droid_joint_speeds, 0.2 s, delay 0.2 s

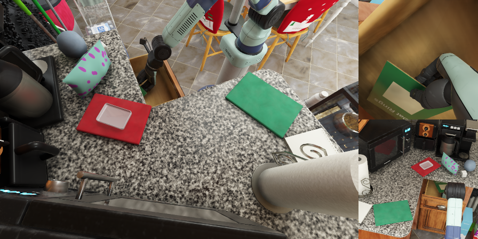R joints 81 46 -7 88 19 14 151, 64 -698 798, 21 -91 -37, -21 32 -92, 0, tips 16 40 124, 21 53 126, 4 52 124, -13 50 121, -27 49 108. Camera 567 -695 1457, -36 18 -92, 39 92 3

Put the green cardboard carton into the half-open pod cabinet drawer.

[-0.18, 0.04, -0.26, -0.19, -0.04, 0.49, 0.18, 1.00, -0.006, -0.121, 0.070, 0.007, 0.082, 0.044, -0.001, 0.011, 0.007, -0.005, 0.010, 0.007, -0.005, 0.000, -0.001]
